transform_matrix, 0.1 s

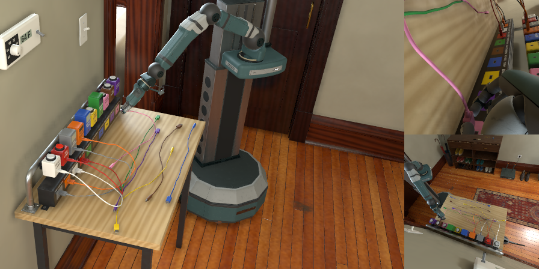R 115 -716 35, -41 -36 -84, 66 -75 0, 4, tips 18 32 106, 19 60 109, 7 43 64. Base. Camera 1899 -1476 1216, -69 47 -55, 49 86 11
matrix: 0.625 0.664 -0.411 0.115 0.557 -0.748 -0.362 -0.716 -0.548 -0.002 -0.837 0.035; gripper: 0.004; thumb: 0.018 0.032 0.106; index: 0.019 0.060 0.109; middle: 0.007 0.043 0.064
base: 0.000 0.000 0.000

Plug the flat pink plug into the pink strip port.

matrix: 0.625 0.663 -0.412 0.115 0.557 -0.749 -0.359 -0.716 -0.547 -0.005 -0.837 0.036; gripper: 0.000; thumb: 0.018 0.036 0.104; index: 0.020 0.054 0.105; middle: 0.007 0.044 0.063
